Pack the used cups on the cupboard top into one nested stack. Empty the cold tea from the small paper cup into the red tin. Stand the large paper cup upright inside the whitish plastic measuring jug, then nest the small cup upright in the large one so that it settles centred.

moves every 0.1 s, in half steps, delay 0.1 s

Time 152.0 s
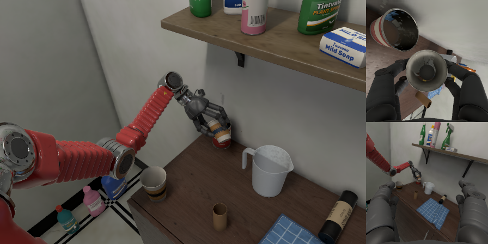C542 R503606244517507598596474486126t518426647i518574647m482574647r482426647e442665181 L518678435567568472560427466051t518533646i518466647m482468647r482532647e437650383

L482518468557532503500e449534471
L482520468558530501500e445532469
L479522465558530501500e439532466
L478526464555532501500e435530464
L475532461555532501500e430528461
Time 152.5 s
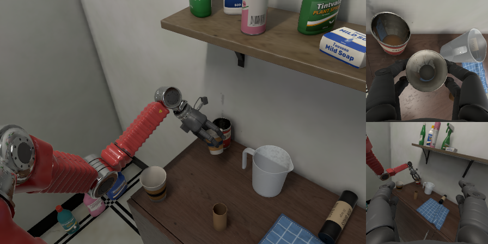C542 R503606244517507598596474486126t518426647i518574647m482574647r482426647e442665181 L513684427561579494544460420051t518533646i518466647m482468647r482532647e423659375

L472540458555530501500e424526455
L471548456547526501500e427522453
L471554456537520502500e437518452
L479550468520510501500
L487540480
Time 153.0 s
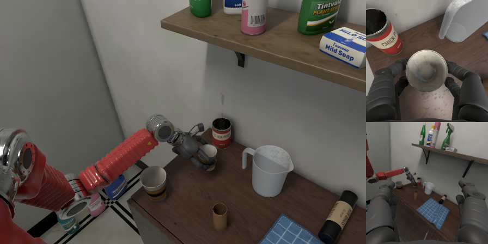C542 R503606244517507598596474486126t518426647i518574647m482574647r482426647e442665181 L505697417561578513523499403051t518533646i518466647m482468647r482532647e404666364

L492530488500500500500
L495522494
L497512497
L499504499500500500500
hold
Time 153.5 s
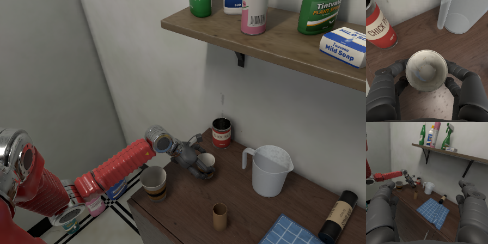C542 R503606244517507598596474486126t518426647i518574647m482574647r482426647e442665181 L504704414561578514523500403051t518533646i518466647m482468647r482532647e401667360

hold
L499496501t500497500i500505499m500505500r500495499
Lt500499500i500502500m500502500r500498500
Lt500501500i500499500m500499500r500501500
L500496500
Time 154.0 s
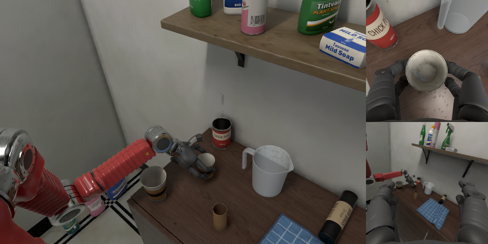C542 R503606244517507598596474486126t518426647i518574647m482574647r482426647e442665181 L504704414561578514523500403052t518534647i518465647m482467647r482532647e401667360

Lt500501500i500499500m500499500r500501500
Lt500501500i500499500m500499500r500501500
Lt500503500i500497500m500497500r500503500
Lt500507500i500494500m500493500r500508500
Lt500509500i500491500m500490500r500511500
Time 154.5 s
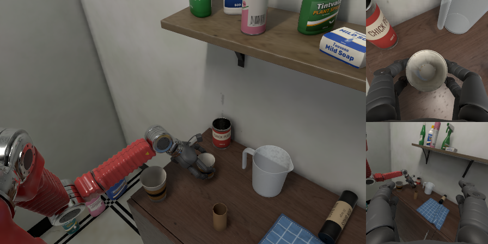C542 R503606244517507598596474486126t518426647i518574647m482574647r482426647e442665181 L504703414561578514523500403058t518536647i518463647m482465647r482535647e401667360

Lt500511500i500489500m500488500r500512500
Lt500507500i500493500
hold
hold
hold
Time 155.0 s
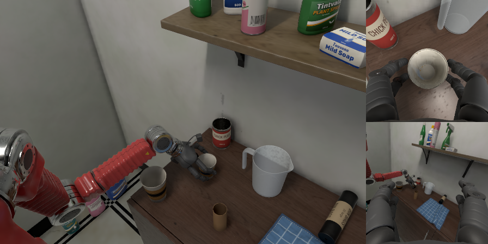C542 R503606244517507598596474486126t518426647i518574647m482574647r482426647e442665181 L504703414561578514523500403079t518548647i518453647m482452647r482548647e401667360

L499496501
L497494500
L497488500
L493472498e497500500
L489452497e494498503
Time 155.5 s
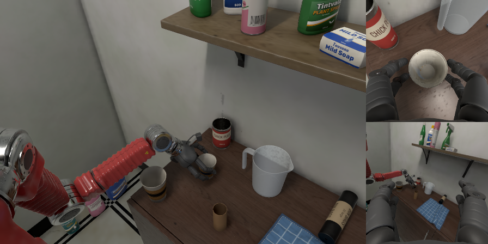C542 R503606244517507598596474486126t518426647i518574647m482574647r482426647e442665181 L504702414561578514523500403079t518548647i518452647m482452647r482548647e400667360

L485438495e490494509
L483430496e488492514
L483440496e492492512
L489454497
L494474500
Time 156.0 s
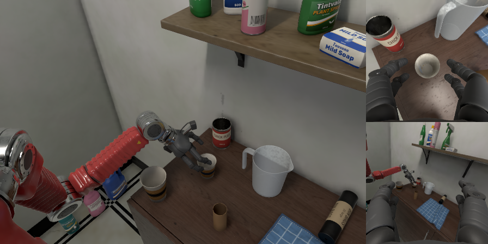C542 R503606244517507598596474486126t518426647i518574647m482574647r482426647e442665181 L500687413561578514523500403079t518548647i518452647m482452647r482548647e398665363

hold
L500498500
hold
L499496499t500497500i500501500m500501500r500499500
L493496495496492501500t500494500i500505500m500505500r500495500
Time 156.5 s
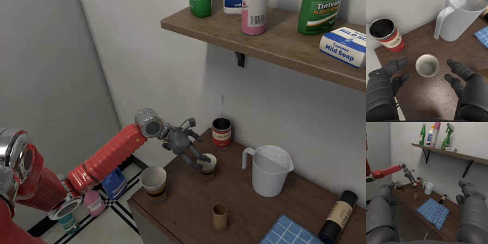C542 R503606244517507598596474486126t518426647i518574647m482574647r482426647e442665181 L499685413561578514523500403079t518548647i518452647m482452647r482548647e398665364

L486494494490480501500t500491500i500508500m500508500r500492500
L477488486483466499500t500490500i500511500m500510500r500489500
L468484483477456499500t500489500i500512500m500511500r500489500e515520454
L463480480473448500500t500489500i500512500m500512500r500488500e524522449
L463478480472444501500t500489500i500512500m500512500r500488500e523516457
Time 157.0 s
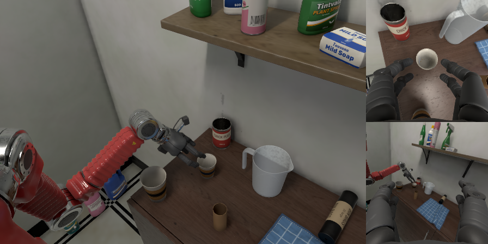C542 R503606244517507598596474486126t518426647i518574647m482574647r482426647e442665181 L494683411557580519548487413053t518534647i518465647m482464647r482536647e399668357

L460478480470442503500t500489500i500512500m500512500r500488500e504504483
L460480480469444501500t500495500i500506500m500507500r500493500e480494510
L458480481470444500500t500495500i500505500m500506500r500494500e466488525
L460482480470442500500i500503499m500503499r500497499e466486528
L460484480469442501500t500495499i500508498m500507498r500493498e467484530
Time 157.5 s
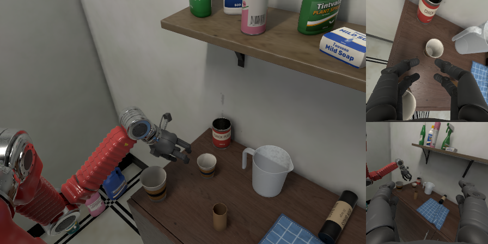C542 R503606244517507598596474486126t518426647i518574647m482574647r482426647e442665181 L483678406545587523583469455028t518522647i518477647m482477647r482523647e398668354

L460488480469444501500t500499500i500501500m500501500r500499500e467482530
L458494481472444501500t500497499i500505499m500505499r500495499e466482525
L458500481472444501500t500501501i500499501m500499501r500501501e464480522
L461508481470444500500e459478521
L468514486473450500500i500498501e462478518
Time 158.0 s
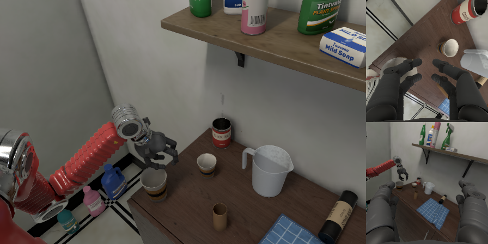C542 R503606244517507598596474486126t518426647i518574647m482574647r482426647e442665181 L471677400532593518593465512021t518519647i518482646m482481646r482519646e388664361

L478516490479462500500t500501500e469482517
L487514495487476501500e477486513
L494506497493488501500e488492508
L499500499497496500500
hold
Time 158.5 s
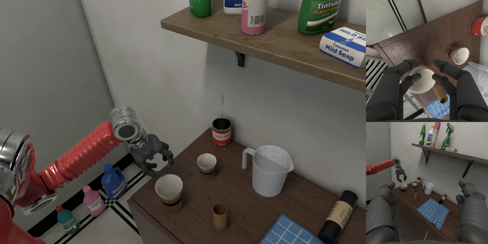C542 R503606244517507598596474486126t518426647i518574647m482574647r482426647e442665181 L467680398528595513587469539024t518520647i518481647m482480647r482520647e381659365

hold
L506496497500494500500e501498507
L515496492500488500500e508496515
L528494483500480500500e517498522
L536492478500474500500e528498525
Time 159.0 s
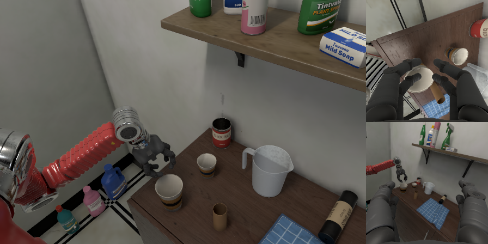C542 R503606244517507598596474486126t518426647i518574647m482574647r482426647e442665181 L469680397527595515584469545024t518520647i518481647m482480647r482520647e382659366

L541494474500470500500e535498530
L539498475500472500500e537498529
L529502482500478500500e529498520
L519502488500486500500e518496514
L509502495500492500500e508498506
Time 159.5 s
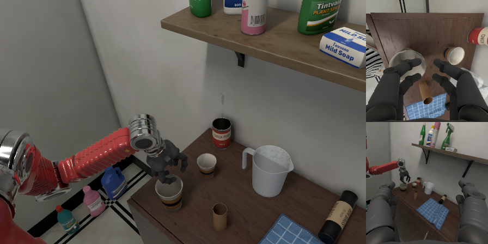C542 R503606244517507598596474486126t518426647i518574647m482574647r482426647e442665181 L479680391523595521571469563024t518520647i518481647m482480647r482520647e391658373

Le501500501
hold
L499498499
hold
L500508497e491496502
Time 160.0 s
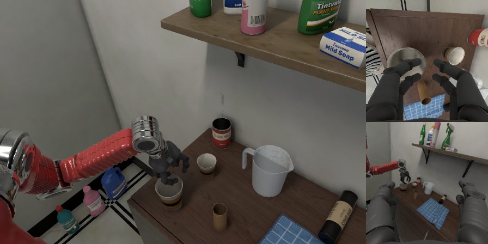C542 R503606244517507598596474486126t518426647i518574647m482574647r482426647e442665181 L479680391522595521570469564024t518520647i518481647m482480647r482520647e392658374

L500518497e484492506
L499524499499500499500e481490509
L499524499e481490509
L499524499e484488509
L500522500e487488509
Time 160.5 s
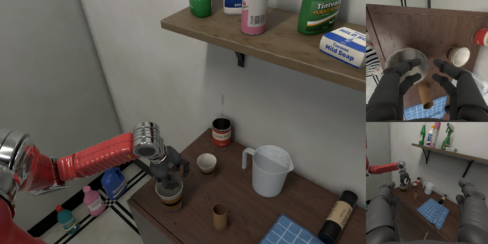C542 R503606244517507598596474486126t518426647i518574647m482574647r482426647e442665181 L479686390523595521570469565024t518520647i518481647m482480647r482520647e389656376

L500520500e488488511
L500518500e491490511
Le494494508
hold
L499498499
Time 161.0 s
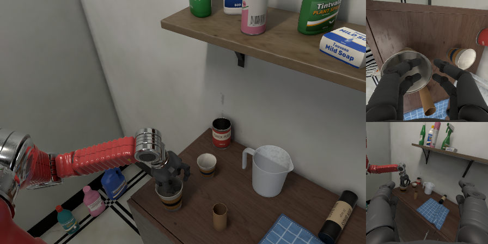C542 R503606244517507598596474486126t518426647i518574647m482574647r482426647e442665181 L479691390523595521570469565024t518520647i518481647m482480647r482520647e386653378

hold
hold
hold
Lt500496500i500504500m500504500r500496500
Lt500494500i500505500m500505500r500495500
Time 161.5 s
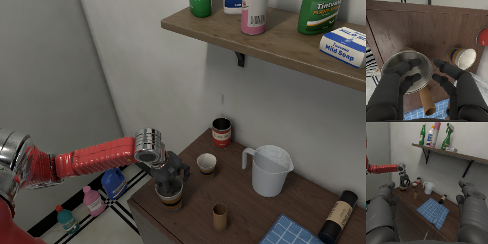C542 R503606244517507598596474486126t518426647i518574647m482574647r482426647e442665181 L479691390523595521570469565024t518520647i518481647m482480647r482520647e386653378

Li500505500m500505500r500495500
Lt500494500i500505500m500505500r500495500
Lt500494500i500505500m500505500r500495500
Lt500494500i500505500m500505500r500495500
Lt500494500i500506500m500506500r500495500
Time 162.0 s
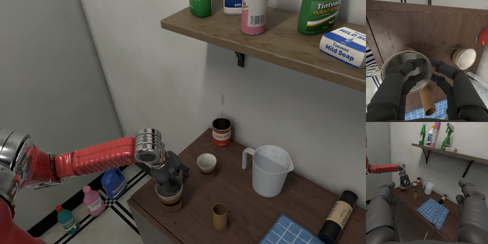C542 R503606244517507598596474486126t518426647i518574647m482574647r482426647e442665181 L479691390523595521570469565007t518511647i518488647m482487647r482512647e386653378

Lt500499500i500501500m500503500r500494500
Lt500497498i500505498m500504498r500496498
Lt500496497m500505497r500495497
Lt500496498r500496497
hold
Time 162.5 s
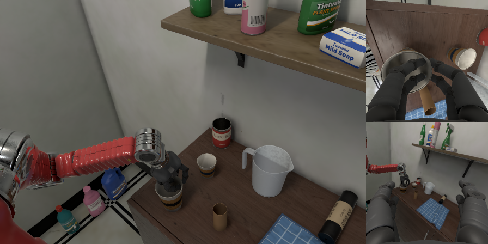C542 R503606244517507598596474486126t518426647i518574647m482574647r482426647e442665181 L479691390523595521570469565004t519509647i518489647m482489647r482510647e386653378

hold
L501484501e502484520
L504466502e505466544
L510440502e515446570
L520422501501502499500e528426588
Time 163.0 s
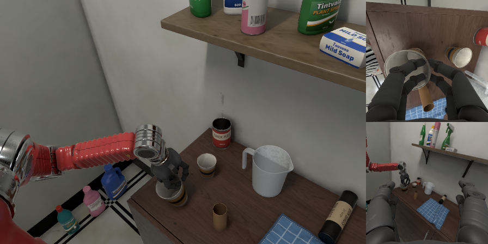C542 R503606244517507598596474486126t518426647i518574647m482574647r482426647e442665181 L480686390523595521570469565002t519508646i518490647m482490646r482509646e387650383

L537408505503506497500e543414596
L551406505505508493500e556430574
L566414507506512489500e563454548
L577424508508516488500e566466534
L587434510509520486500
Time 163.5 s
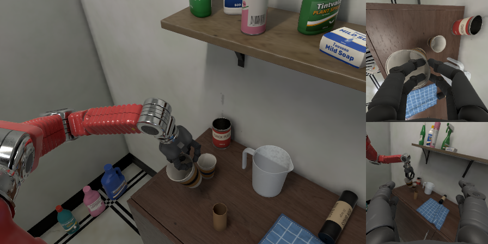C542 R503606244517507598596474485126t518426647i518574647m482574647r482426647e442665181 L493663391530593523572462558002t519508646i518490647m482490646r482509646e399633402

L593446510511520485500i500505498
L596458510511520485500
L603462512509518483500
L604470511508516485500
L607476511506514489500e580510487
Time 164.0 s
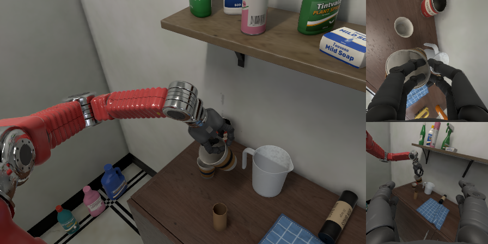C542 R503606244517507598596474485126t518426647i518574647m482574647r482426647e442665181 L519651394545586525575448541002t519508646i518490647m482490646r482509646e417624408

L608480512505508493500e590522475
L607484511502504496500
L603484509
L590488507
L565490506
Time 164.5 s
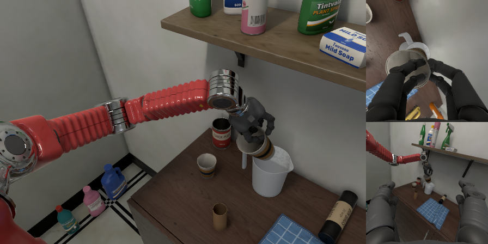C542 R503606244517507598596474485126t518426647i518574647m482574647r482426647e442666181 L547647397550583524575445536002t519508646i518490647m482490646r482509646e441627402

L542494502
L521496500
hold
hold
hold
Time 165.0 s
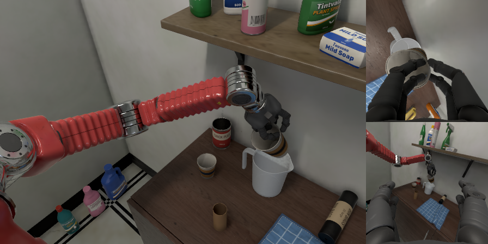C542 R503606244517507598596474486126t518426647i518574647m482574647r482426647e442666181 L555646398550583524575444536002t519508646i518490647m482490646r482509646e451627397

hold
L500512500
L501528501499500501500
L501546501498500504500
L503554503497500506500
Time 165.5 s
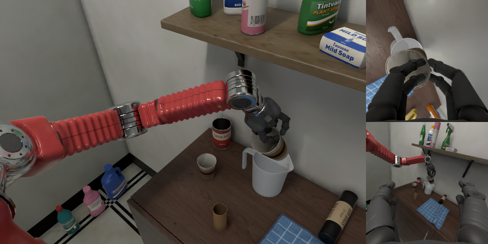C542 R503606244517507598596474486126t518426647i518574647m482574647r482426647e442666181 L556650398550584524575445536002t519508646i518490647m482490646r482509646e450628397

L507556505
L511552506497500503500
L514548506
L517544506
L515540508
